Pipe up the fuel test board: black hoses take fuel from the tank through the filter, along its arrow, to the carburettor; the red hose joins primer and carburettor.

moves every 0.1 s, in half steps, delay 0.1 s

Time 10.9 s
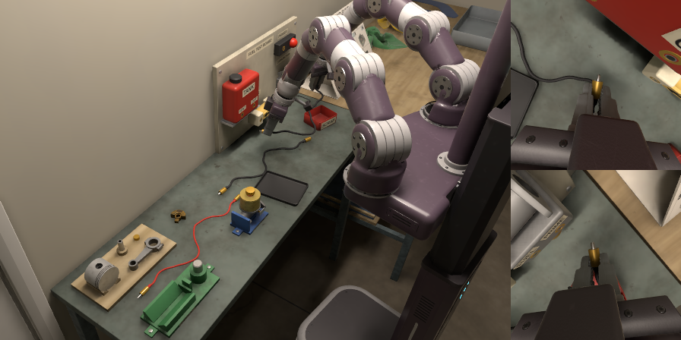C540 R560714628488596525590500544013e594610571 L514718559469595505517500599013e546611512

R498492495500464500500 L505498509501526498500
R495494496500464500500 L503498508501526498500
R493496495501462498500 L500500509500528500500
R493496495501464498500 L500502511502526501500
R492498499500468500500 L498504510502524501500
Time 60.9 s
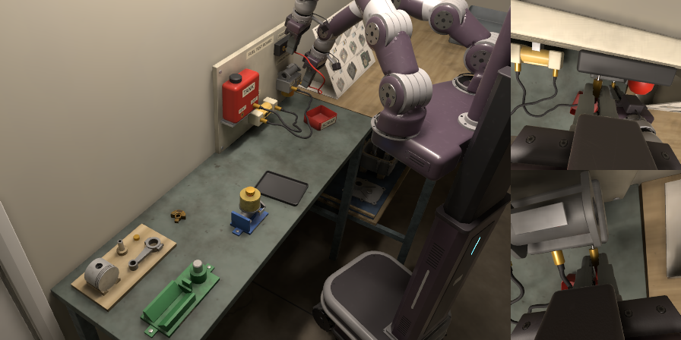C540 R552715632475597506554509583010e611616597 L535674623485597520554492584010e570591553

R484496512 L480496511
R471496520 L468496519
R465498524501500503500 L463496521
R459498528 L456498526
R463498525 L458500525
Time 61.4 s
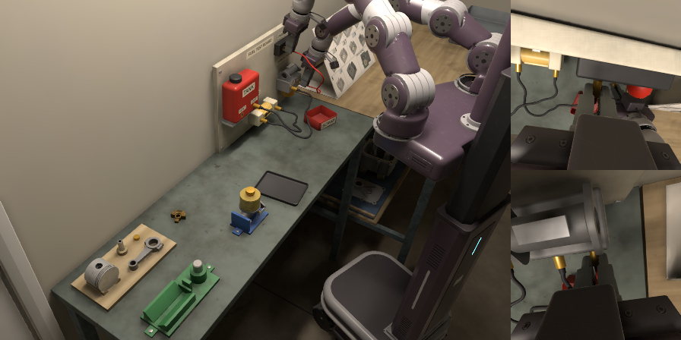C540 R550715633477597504554509584010e609620599 L534674624486597518554492584011e567595556

R471500520 L465500520
R484500511 L483500510
R497500503 L496500500
R499500502 L498500499
R499500502
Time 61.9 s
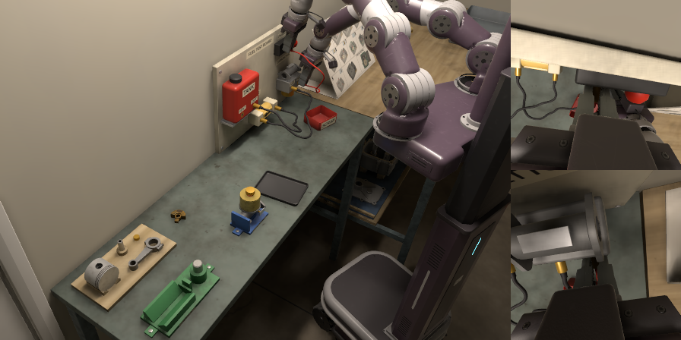C540 R549715634476597505554509583010e609620598 L532674625485597520554491584011e568594555

L496500498
hold
R497500501502500501517 L496500498500500500516
hold
hold
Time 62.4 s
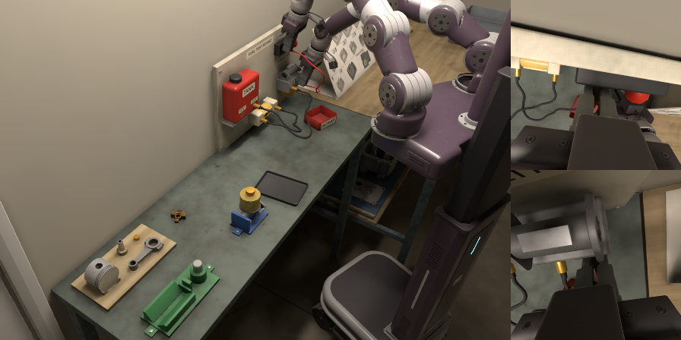C540 R549715634475597505554509584019e610618598 L532674625485597520554491584023e568593555

hold
R505498498 L502500496
R516500489 L516502489
R529502480 L530504481
R531502479 L536502477
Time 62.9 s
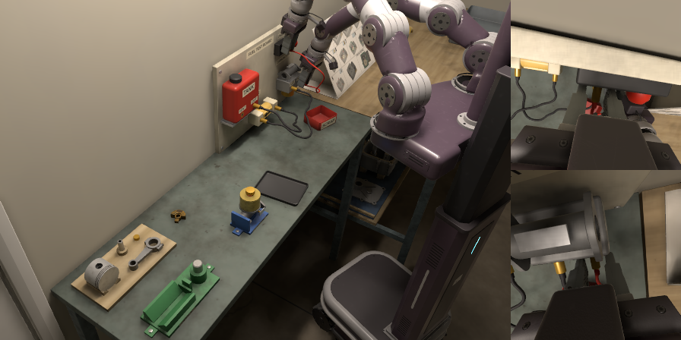C540 R550715634475597506554509584027e610617598 L533674625485597520554491584027e569592554

R528502482 L530500481
R517502490 L516500489
hold
hold
R501498498
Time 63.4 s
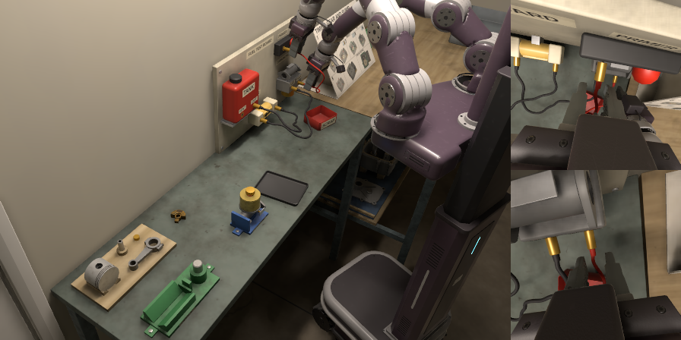C540 R555716630475597506554509584027e612613597 L538675621484597520554491584027e572588552

L503496497500500500473
hold
hold
hold
L500498500
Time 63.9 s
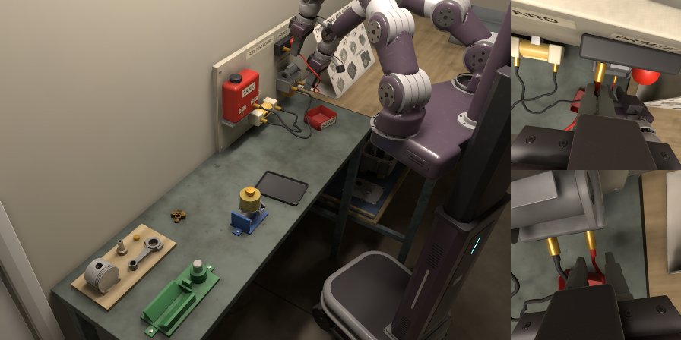C540 R555716630475597506554509584027e612613597 L538675621484597520554491584006e572588552

L489498506
L477496514
L464496522
R495502502 L455496528
L452498529
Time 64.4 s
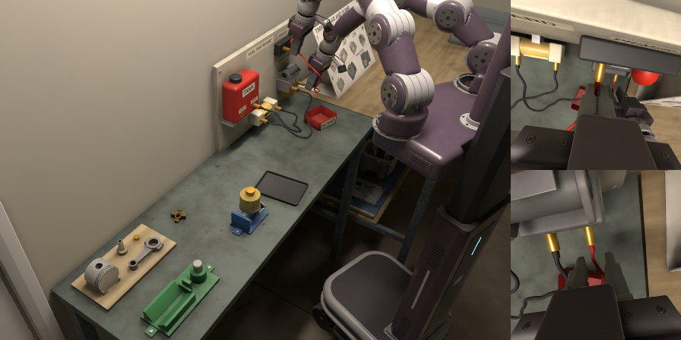C540 R557715630474596506554509584027e612613597 L538675622487598518554492584006e570591554

hold
L489506506498500499500 B500500500
L489506504500500500500
hold
hold
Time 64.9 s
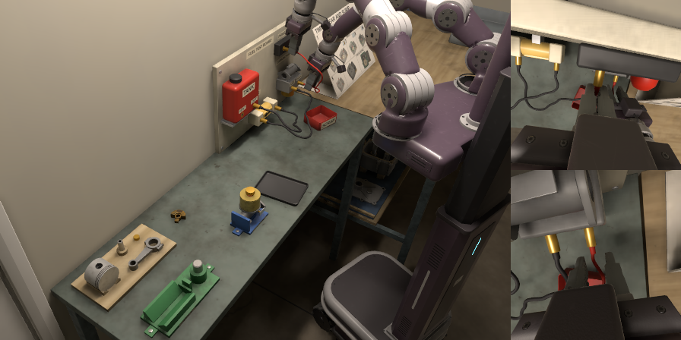C540 R556716630475597506554509584027e612613597 L537675622489598516554493584006e569592555

hold
hold
L489504504
L492504503
L495502502
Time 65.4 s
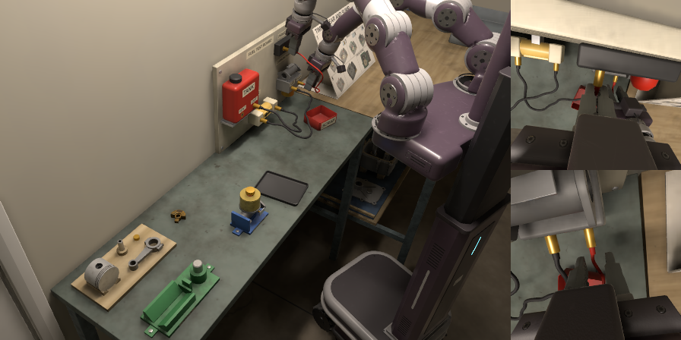C540 R556716630475597506554509584027e612613597 L537675622489598516555492583006e569592554

L496502500
L498500499
hold
L501500498
L501500498500500500521
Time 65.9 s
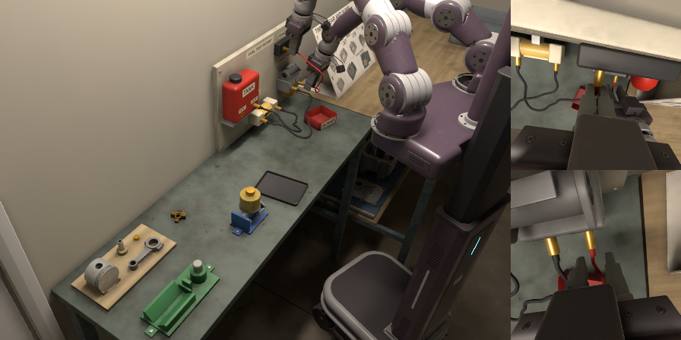C540 R555716630475597506554509584027e612613597 L537675622489598516554492584006e570591554

hold
L501498498
hold
L504498495503498503500
L510500491507498510500
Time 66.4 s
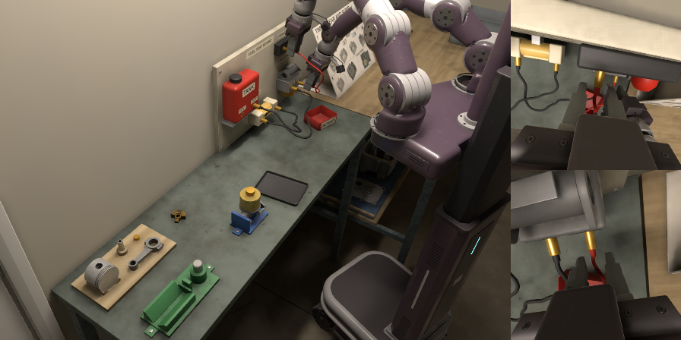C540 R555716630475597506554509584027e612613597 L537675622489598516554492584027e570591554

L513500490509498510500
hold
hold
L501500498
hold
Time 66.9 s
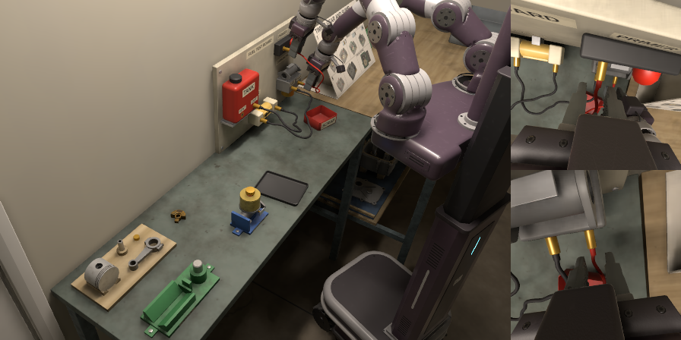C540 R555716630475597506554509584027e612613597 L538675621483596520554492584027e572588552

R503494499 L502494496
R505484498 L502484495
R509468495 L502472490
R515448491 L502462481501500503500
R524434484 L502456470503500503500
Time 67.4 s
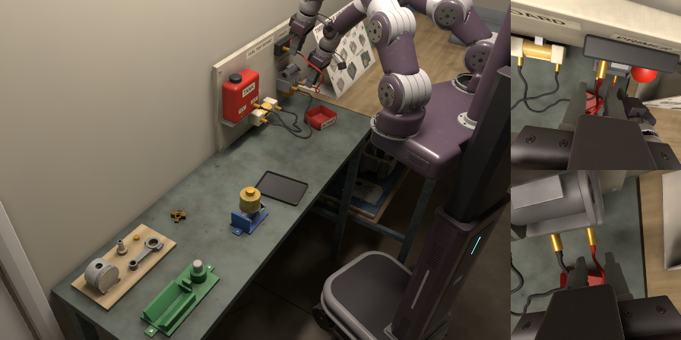C540 R556712630475597506554509584027e613610596 L538671620483596520554491584027e573586550

R538426473 L502460455503500503500
R547428468 L500468445502500505500
R548440466 L501478444502500505500
R541456470 L500488450502500505500
R529474478 L500494465
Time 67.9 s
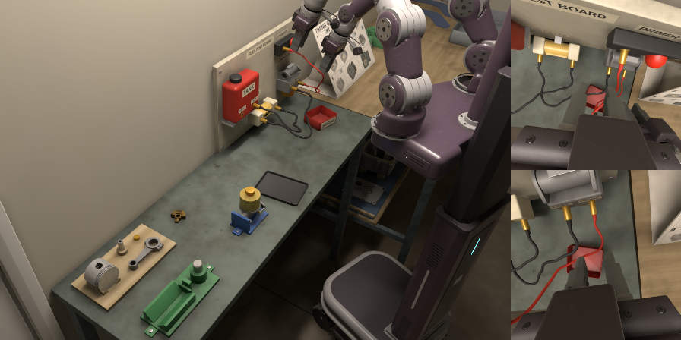C540 R568693622474596507554509584027e624590588 L538663606479595524554491584027e577575537

R518488488 L500496480
R509496495 L500500491500500500500
hold
hold
hold
